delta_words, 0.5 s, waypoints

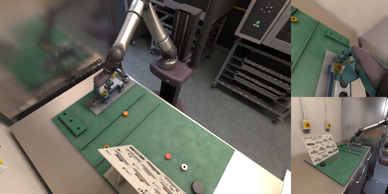R -219 702 565, 0 100 -1, -83 -1 -56, 32, tips 14 23 123, 23 67 125, 7 72 127, -10 43 57, -22 41 51. Base. Camera 817, 2 79 61, 100 -2 0

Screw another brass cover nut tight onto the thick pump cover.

R left 3 down 2 away 4 ccw 15 open 6t501497501i501507500m499501498r500498508l500499506 B500500500
